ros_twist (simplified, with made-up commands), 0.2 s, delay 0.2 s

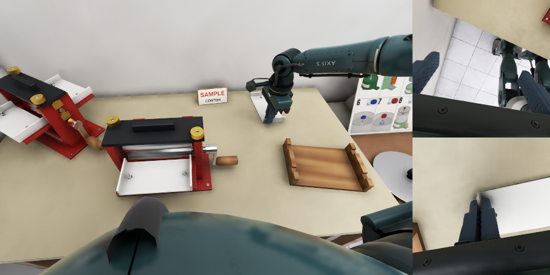R 524 -353 19, 0 0 -100, 100 -9 0, 3. L 299 387 377, 0 0 -100, 0 -100 0, 110. Base. Head -15 50. Camera 104 -20 502, 62 -16 -76, -25 -97 0

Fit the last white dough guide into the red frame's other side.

right_twist: {linear: {x: 0.000, y: 0.023, z: 0.139}, angular: {x: -0.01, y: -0.02, z: 0.25}}
right_gripper: {position: 0.000}
left_twist: {linear: {x: 0.000, y: 0.000, z: 0.000}, angular: {x: 0.00, y: 0.00, z: 0.00}}
left_gripper: {position: 0.110}
cmd_vel: {linear: {x: 0.000, y: 0.000}, angular: {z: 0.00}}
head: {pan: 0.00, tilt: 0.00}
